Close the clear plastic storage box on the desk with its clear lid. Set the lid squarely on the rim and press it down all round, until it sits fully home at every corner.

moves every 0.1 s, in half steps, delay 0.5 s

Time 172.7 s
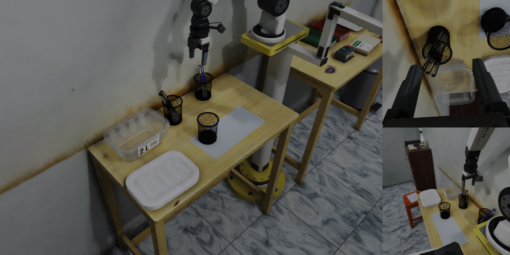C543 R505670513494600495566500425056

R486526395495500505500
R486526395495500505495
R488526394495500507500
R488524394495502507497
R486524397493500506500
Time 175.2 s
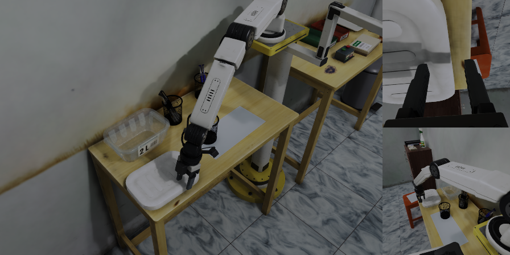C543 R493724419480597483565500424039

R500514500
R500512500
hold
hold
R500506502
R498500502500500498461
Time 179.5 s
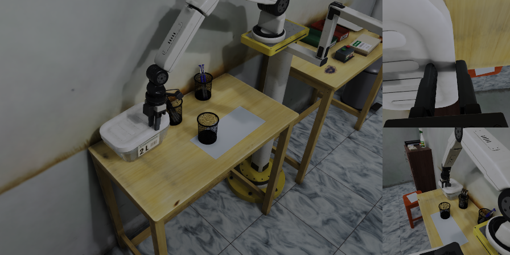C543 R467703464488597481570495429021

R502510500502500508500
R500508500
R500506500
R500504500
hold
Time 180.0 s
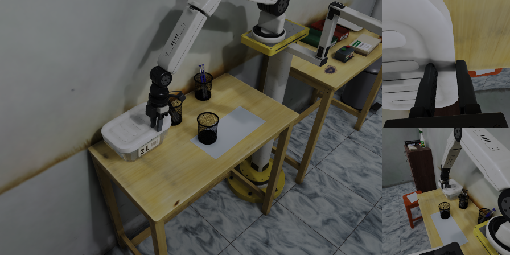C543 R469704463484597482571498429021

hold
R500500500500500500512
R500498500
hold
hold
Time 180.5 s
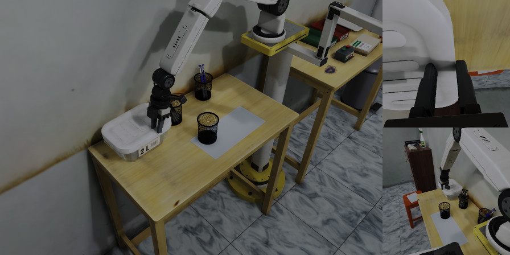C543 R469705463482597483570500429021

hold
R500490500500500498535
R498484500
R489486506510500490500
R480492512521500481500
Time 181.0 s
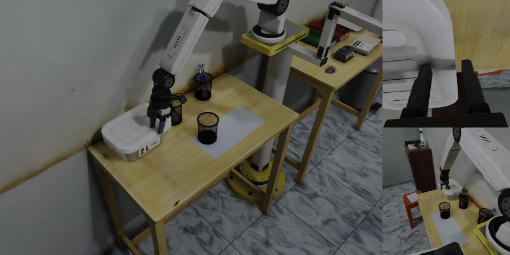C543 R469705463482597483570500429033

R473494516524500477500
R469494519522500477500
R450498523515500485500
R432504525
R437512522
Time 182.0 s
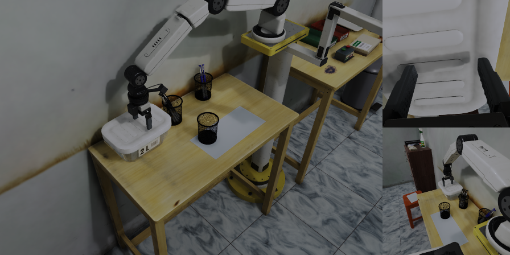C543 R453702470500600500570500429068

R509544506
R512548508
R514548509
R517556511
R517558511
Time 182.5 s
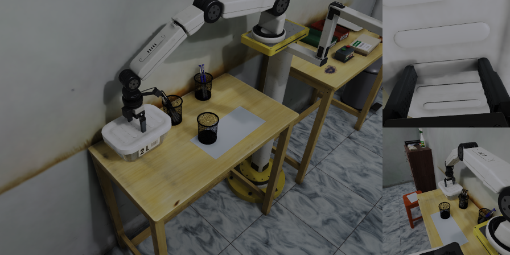C543 R451708471500600499571500429068

hold
hold
R509534506
R502512502
R500496500
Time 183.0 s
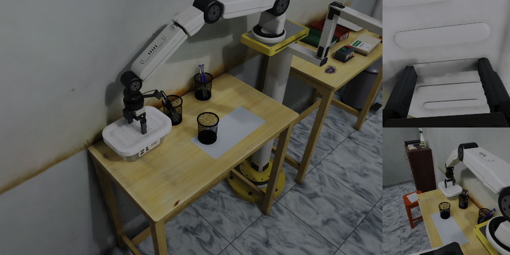C543 R451709471498600498571500429068

R497484495
R479480478497502505500
R463488463491500508500
R456498456485500515500
R456506458478500521500
R471516471483500518500
R490524490491500508500
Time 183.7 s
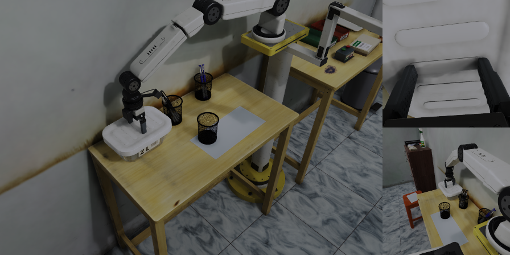C543 R450707470500600500570500429068

R504530501
R509540506
R512550510500500498500
R515560511499500494500
R517562511503500495500
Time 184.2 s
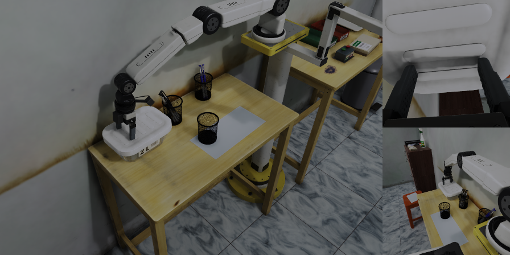C543 R441709461487598487570500429068

R517562511508500498500
R517562511508500500500
hold
hold
R509538506507500496500
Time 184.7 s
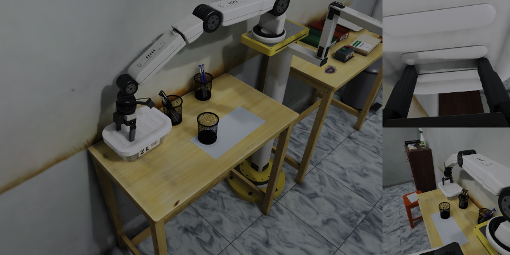C543 R441709461485598484570500429068

R502514502505500495500
R500498500
R500486500503500497500
R508482509507500492500
R518488517512500489500
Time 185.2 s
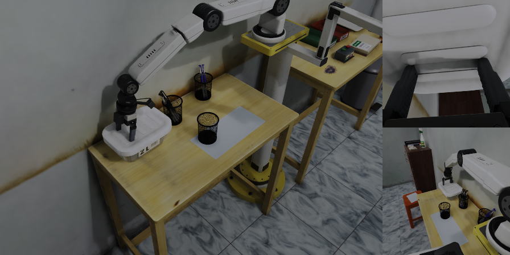C543 R441709461484597485570500429068

R521496524516500486500
R523498524515500485500
R529498529510500490500
R534500534505500495500
R537498537503500497500
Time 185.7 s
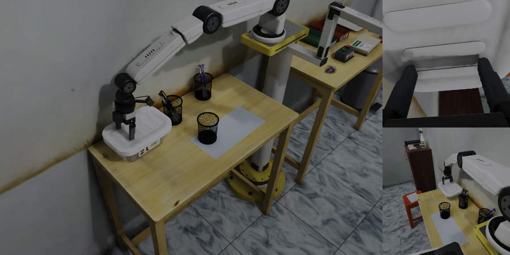C543 R442707462490599489570500429068

R542500542503500497500
R546502545503500497500
R549508547502500498500
R541514540
R525520523
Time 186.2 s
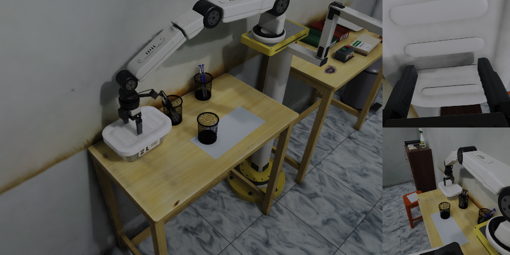C543 R449706470498600498570500429068

R512524510
R507528505
R509534506500500498500
R512542508499500496500
R514546509
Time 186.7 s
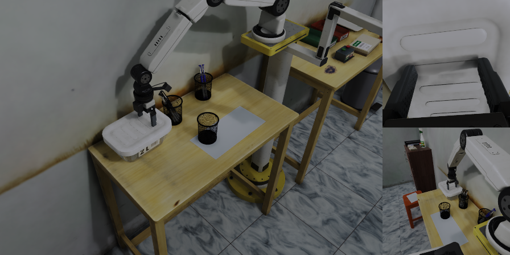C543 R460708481500600500570500429068

R514546509504500499500
R514546509506500501500
hold
hold
R507528505505500497500
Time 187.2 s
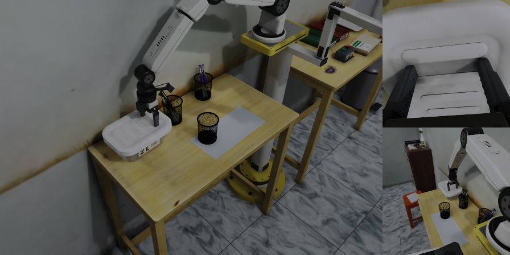C543 R461709481499600499570500429068

R502510502503500495500
R500492500
R500474498
R500450500
R509434506
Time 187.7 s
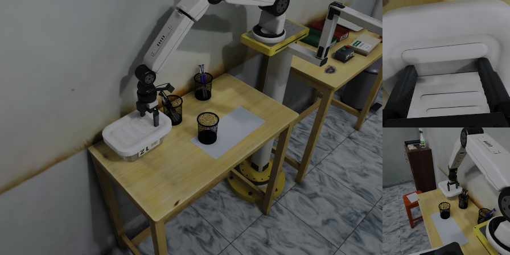C543 R461709481499600499570500429068

R522428516
R529430520
R534438525
R536450527
R531464522
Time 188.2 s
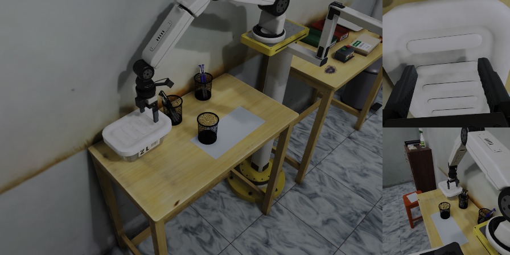C543 R462700482500600500570500429068

R521478514
R510490508
hold
R500500500
hold
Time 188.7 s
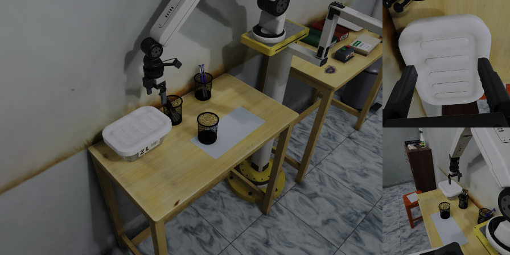C543 R470686488500600500570500429068

hold
hold
hold
hold
hold
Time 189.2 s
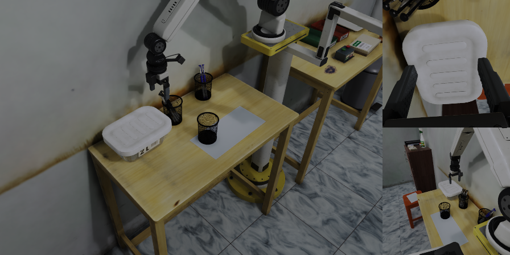C543 R471684488500600500570500429068

hold
hold
hold
hold
hold
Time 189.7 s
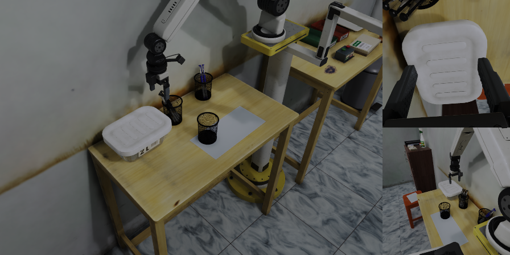C543 R471684488500600500570500429068

done
